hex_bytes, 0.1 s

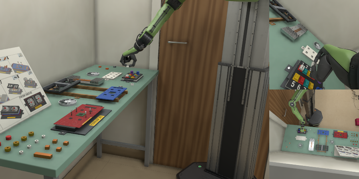R -32 371 1775, -1 99 14, -95 -5 30, 6, tips 17 32 107, 18 60 108, 7 45 63, -10 43 55. Base. Camera 454, 1 28 96, 100 -3 0

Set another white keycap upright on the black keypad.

8117F8887800800800FFF800800800800800800800800800800800800800800800
